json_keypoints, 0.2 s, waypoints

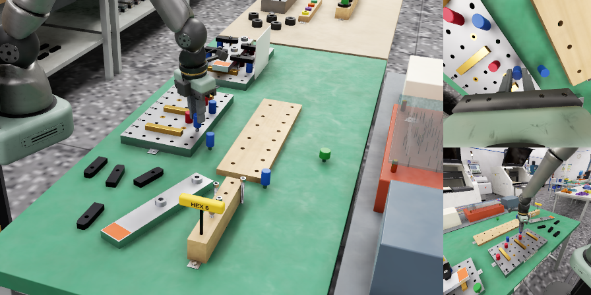R 295 -379 888, 10 -1 -99, -17 -99 -1, 20. Base. Camera -693 -1235 1547, 68 53 -50, 63 -78 3
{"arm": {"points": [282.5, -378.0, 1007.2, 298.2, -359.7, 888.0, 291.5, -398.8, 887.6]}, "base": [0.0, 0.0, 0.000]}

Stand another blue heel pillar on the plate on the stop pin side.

{"arm": {"points": [282.8, -377.7, 997.3, 296.7, -369.1, 878.0, 293.2, -389.0, 877.9]}, "base": [-0.2, 0.0, 0.000]}
